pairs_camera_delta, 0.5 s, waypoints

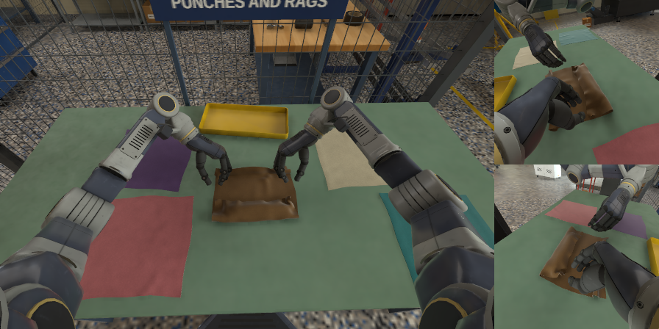R 129 37 642, 1 93 37, -100 3 -5, 18, tips 15 30 124, 21 63 125, 4 63 125, -13 64 122, -27 66 110. L -93 46 634, 5 92 38, -100 6 -2, 18, tips 15 -30 124, 21 -63 125, 4 -63 125, -12 -64 122, -27 -66 110. Base. Head 0 52. Camera 1453, 0 -61 -79

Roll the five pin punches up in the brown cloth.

R: position x=+2 y=-38 z=+10 rotation rx=+22.0 ry=-0.9 rz=+1.1 grip=+1 thumb thumb_x=+0 thumb_y=+0 thumb_z=+0 index index_x=+0 index_y=+0 index_z=+0 middle middle_x=+0 middle_y=+1 middle_z=+0 ring ring_x=+0 ring_y=+0 ring_z=+0 little little_x=+0 little_y=+0 little_z=+0 | L: position x=-6 y=-37 z=+10 rotation rx=+22.0 ry=-1.2 rz=+0.9 grip=+1 thumb thumb_x=+0 thumb_y=+0 thumb_z=+0 index index_x=+0 index_y=+0 index_z=+0 middle middle_x=+0 middle_y=+0 middle_z=+0 ring ring_x=+0 ring_y=+0 ring_z=+0 little little_x=+0 little_y=+0 little_z=+0 | base forward=+0 left=+0 turn_left=+0.0
